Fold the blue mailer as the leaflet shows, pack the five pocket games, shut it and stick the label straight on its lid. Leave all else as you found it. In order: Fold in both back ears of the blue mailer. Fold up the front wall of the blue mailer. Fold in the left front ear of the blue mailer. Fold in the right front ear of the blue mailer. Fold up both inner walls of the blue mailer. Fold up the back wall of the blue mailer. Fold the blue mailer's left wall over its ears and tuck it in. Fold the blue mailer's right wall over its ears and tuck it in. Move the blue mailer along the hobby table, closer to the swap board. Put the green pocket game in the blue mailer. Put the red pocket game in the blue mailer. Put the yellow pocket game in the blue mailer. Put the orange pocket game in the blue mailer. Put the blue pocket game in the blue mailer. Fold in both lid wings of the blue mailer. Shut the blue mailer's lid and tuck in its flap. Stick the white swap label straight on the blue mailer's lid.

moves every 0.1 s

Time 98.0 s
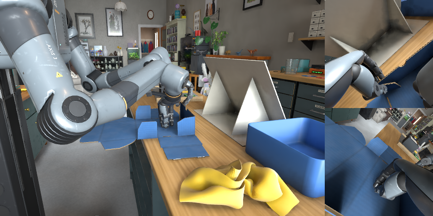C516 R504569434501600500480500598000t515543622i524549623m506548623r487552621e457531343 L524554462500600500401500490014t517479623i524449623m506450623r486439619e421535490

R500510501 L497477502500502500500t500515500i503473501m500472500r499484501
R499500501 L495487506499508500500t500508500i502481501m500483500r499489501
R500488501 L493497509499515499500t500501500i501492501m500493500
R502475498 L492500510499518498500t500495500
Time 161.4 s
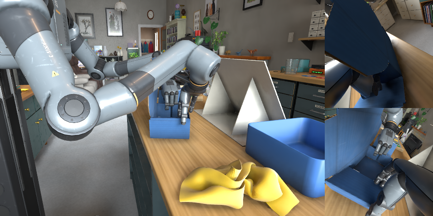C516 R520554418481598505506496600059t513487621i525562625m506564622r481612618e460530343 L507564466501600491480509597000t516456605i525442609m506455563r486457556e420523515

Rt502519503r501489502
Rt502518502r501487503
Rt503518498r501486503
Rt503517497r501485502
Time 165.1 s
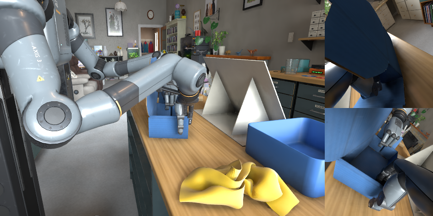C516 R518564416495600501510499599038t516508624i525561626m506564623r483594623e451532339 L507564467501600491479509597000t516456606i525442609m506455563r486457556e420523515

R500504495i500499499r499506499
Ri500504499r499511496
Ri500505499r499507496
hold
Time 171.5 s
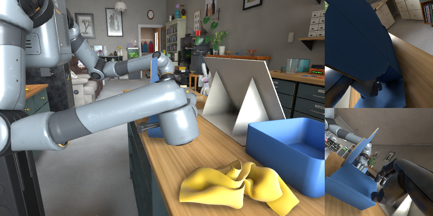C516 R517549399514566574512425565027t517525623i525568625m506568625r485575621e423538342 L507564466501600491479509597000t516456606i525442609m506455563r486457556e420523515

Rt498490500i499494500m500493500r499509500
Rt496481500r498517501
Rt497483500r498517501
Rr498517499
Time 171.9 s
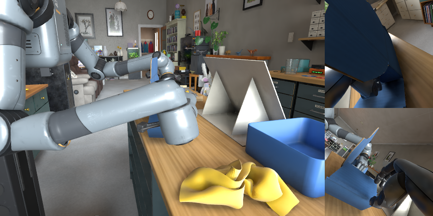C516 R517549399514567573512425565036t514510624i525563625m506562625r484588622e423538342 L507564466501600491479509597000t516456606i525442609m506455563r486457556e420523515

Ri500499500r499514499
Rr499511499
Rr499507500
hold
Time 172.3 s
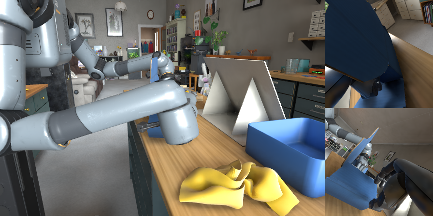C516 R517549399514567573512425565039t514507623i525562625m506561625r482603621e423538342 L507564466501600491479509597000t516456606i525442609m506455563r486457556e420523515

Rr500502500
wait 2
R501504507501499500500
R502508514
R503506518494500503500
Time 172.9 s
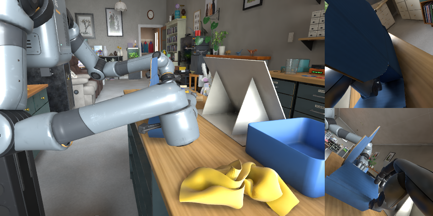C516 R517550402513566574512425565039t514506623i525562625m506561625r482604621e424539344 L507564466501600491479509597000t516456606i525442609m506455563r486457556e420523515

R503501520486500505500
R503498518485500506500
R503498515487500506500
R503498513488500505500t500501500
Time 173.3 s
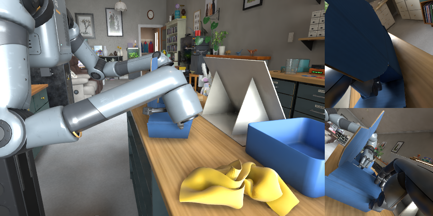C516 R518551409507580559518441579039t514506623i525562625m506561625r482604621e429538341 L507564466501600491479509597000t516456606i525442609m506455563r486457556e420523515

R502499512489500505500
R502499512489501505500t500502499
R503500511490501506500
R503501511490501506500t500502500
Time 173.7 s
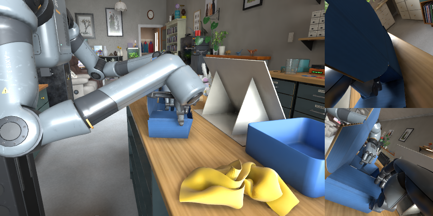C516 R519551413500589545523456587039t513506623i525562625m506561625r482604621e436537340 L507564466501600491479509597000t516456606i525442609m506455563r486457556e420523515

R503501511489501506500
R503502513487501507500t501502501m500501500
R503504513485500508500t501505501
R503505510485500508500t501506501
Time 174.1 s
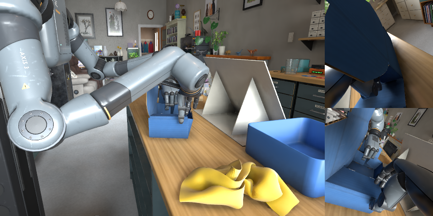C516 R520552418490596526527477593040t513506623i525562625m506562624r482604621e446535341 L507564466501600491479509597000t516456606i525442609m506455563r486457556e420523515

R502505507486500507500t501507501
R501505504488500506500m500499500
R501504502491499504500t501504501m500498500
R499503502494494502500t501501500m500497500
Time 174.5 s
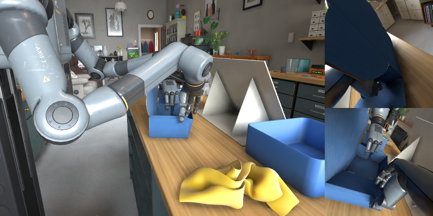C516 R520554419482598510529496596037t514508624i525562625m506562625r482604621e455532343 L507564466501600491480509597000t516456606i525442609m506455563r486457556e420523515

R496502503497489500500t500498500m500497500
R495501502499487498500t499495499e507498503
R495501501500488498500t499494499
R497501501500493499500t500496499m500502500
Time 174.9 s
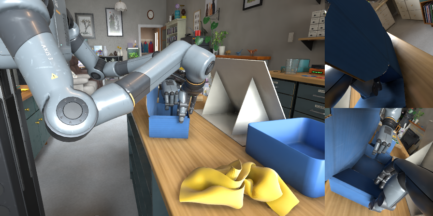C516 R519554419482598502511500599040t513504624i525562625m506559625r482604621e458531344 L507564466501600491479509597000t516456606i525442609m506455563r486457556e420523515

Rt500501500m500504500r500501500
R500500500500499500500t501504500m500506499
Rm500505499r500502500
Rm500501500
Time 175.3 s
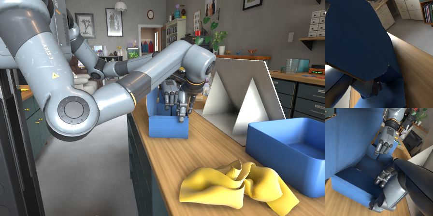C516 R518554419483598502509500600041t514506623i525562625m506565624r482605621e459531344 L507564466501600491480509597000t516456606i525442609m506455563r486457556e420523515

Rm500498501
Rm500496501r500501499
Rm500494501r500500499
Rm500492500
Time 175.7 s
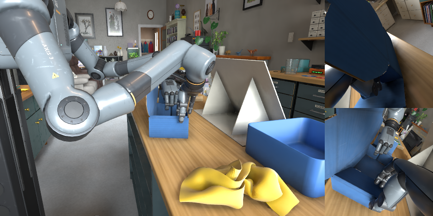C516 R518554419483598502509500600039t514506623i525562625m506562625r482605621e459531344 L507564466501600491480509597000t516456606i525442609m506455563r486457556e420523515

Rm500493499r500500499
Rt500501500m500496498
Rm500501498r500500501
R501501501500500499500t500502501m500507499
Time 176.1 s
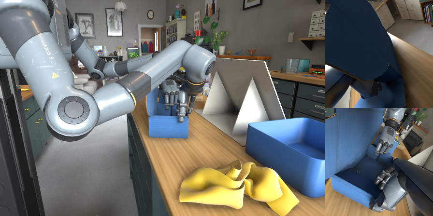C516 R518555419483598502509500600037t514506623i525562625m506557624r482604620e459531344 L507564466501600491480509597000t516456606i525442609m506455563r486457556e420523515

R501505501500499497500m500509499r500500502
R500509501500499496500m500510500
R500511500499499496500t500503500m500509501
R500511500499500496500t500502500m500504504
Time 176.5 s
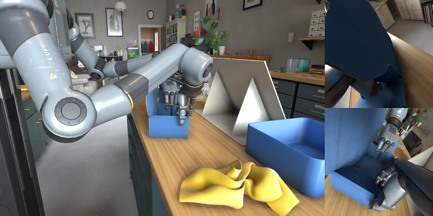C516 R519557419488599501508500600042t514506624i525562625m506568623r482605622e457531343 L507564466501600491480509597000t516456606i525442609m506455563r486457556e420523515

R499511500500501496500t500501499m500497502r500499499
R499511499500501496500m500493500r500502498
R500511497500501496500t500500499i500500499m500493499r500504497
R500509496t500501499r500503497
